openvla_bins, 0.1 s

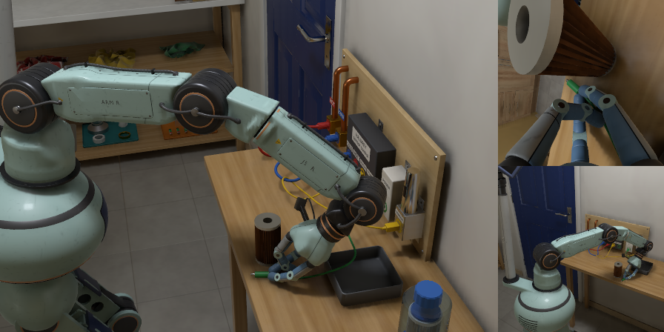R 53 212 1352, -65 59 48, 75 61 26, 12, tips 0 26 110, 7 0 150, -8 1 150. Base. Camera 920, -3 -84 -53

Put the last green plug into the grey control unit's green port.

128 126 126 128 128 128 0 128 128 128 128 128 128 128 128 128 128 128 128
